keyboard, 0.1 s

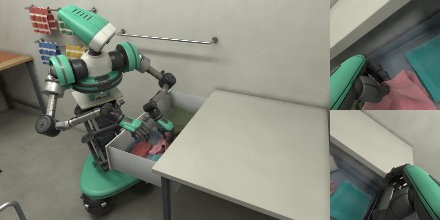R -143 738 1017, 30 95 3, 90 -27 -35, 60, tips 15 10 125, 21 84 126, 4 84 125, -12 85 121, -28 86 109. L -21 879 1177, -1 100 -3, -93 0 36, 2, tips 11 -41 123, 21 -57 126, 3 -59 126, -12 -52 122, -28 -52 109. Base. Camera 976, -2 50 87, 100 4 0

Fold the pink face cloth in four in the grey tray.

L> d1 e1 x2
